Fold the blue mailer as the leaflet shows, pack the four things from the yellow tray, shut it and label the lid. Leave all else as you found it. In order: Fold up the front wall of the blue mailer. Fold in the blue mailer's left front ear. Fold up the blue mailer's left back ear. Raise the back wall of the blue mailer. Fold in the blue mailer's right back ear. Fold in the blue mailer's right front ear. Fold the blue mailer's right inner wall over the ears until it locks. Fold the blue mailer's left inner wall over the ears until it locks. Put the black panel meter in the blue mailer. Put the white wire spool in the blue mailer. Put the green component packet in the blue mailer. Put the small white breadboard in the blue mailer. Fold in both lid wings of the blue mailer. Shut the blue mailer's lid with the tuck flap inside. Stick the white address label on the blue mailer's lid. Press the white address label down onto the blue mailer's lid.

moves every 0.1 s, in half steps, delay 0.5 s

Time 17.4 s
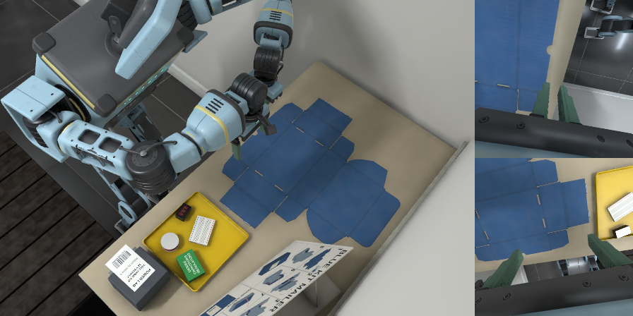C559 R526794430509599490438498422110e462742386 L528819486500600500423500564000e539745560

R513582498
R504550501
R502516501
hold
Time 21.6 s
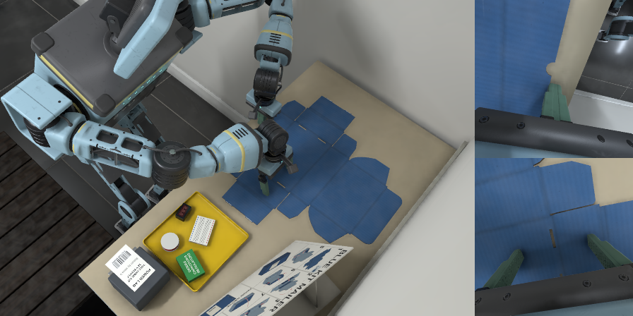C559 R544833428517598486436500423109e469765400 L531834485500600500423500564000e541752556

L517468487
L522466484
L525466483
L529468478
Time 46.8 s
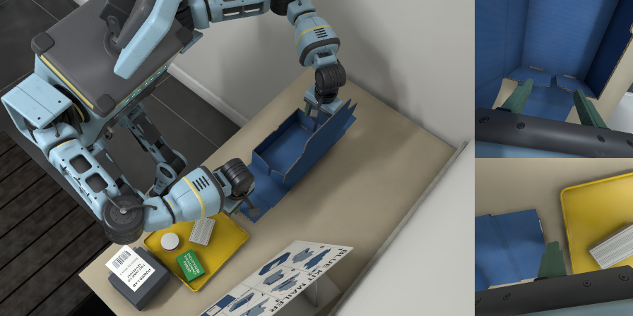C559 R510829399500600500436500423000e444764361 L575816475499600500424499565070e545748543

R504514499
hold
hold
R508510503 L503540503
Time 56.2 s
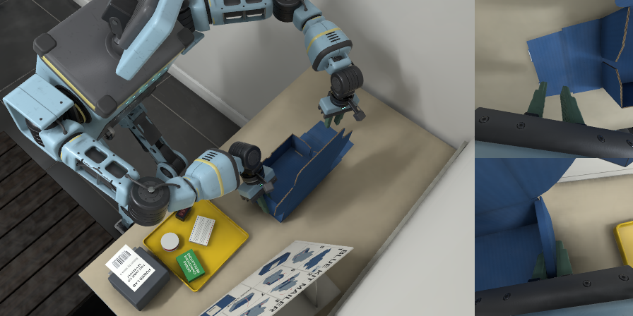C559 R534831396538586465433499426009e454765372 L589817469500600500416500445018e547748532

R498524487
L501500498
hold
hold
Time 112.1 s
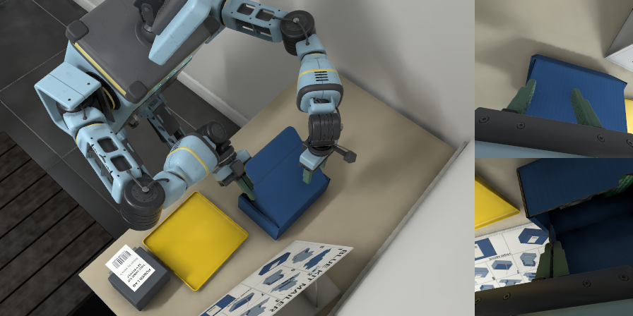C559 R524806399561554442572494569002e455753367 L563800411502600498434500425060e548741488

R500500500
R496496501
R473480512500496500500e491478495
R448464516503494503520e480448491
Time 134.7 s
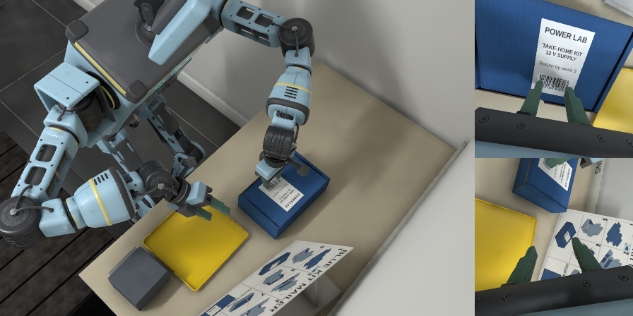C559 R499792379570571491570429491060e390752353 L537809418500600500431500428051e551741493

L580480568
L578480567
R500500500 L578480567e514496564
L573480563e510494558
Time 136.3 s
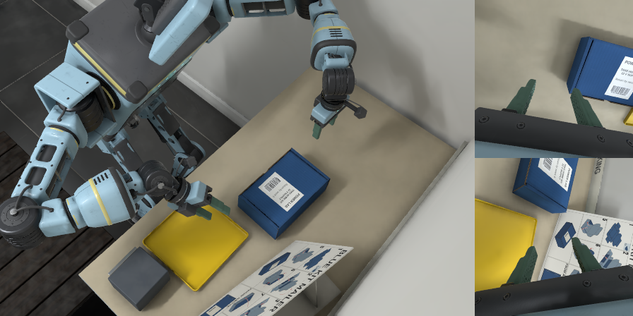C559 R499792380570571491570429491060e390752353 L573791449500600500431500428060e561734526

hold
hold
hold
hold
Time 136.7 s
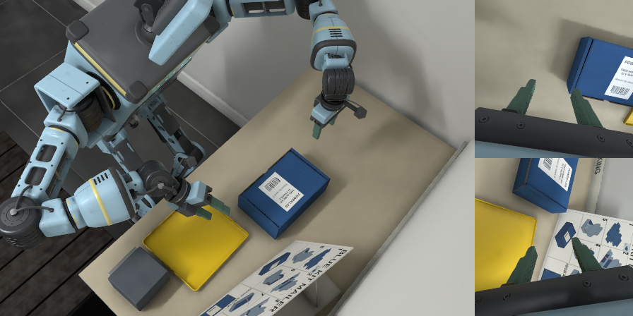C559 R499792380570571491570429491060e390752353 L573791449500600500431500428060e561734525

done
